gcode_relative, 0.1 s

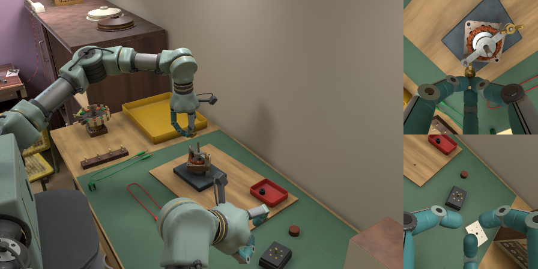R 517 -269 229, 72 34 -61, 42 -91 0, 24, tips 0 -20 133, 17 9 133, -17 10 133. L 587 261 166, 1 0 -100, 8 -100 0, 0, tips 0 7 147, 8 -5 147, -6 -4 146. Base. Camera 201 -777 804, 34 79 -51, 91 -41 -4

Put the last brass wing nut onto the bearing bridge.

T2 G91 G1 X0.4 Y0.2 Z-5.3
T2 M100 (index) 1.0 1.2 -1.0
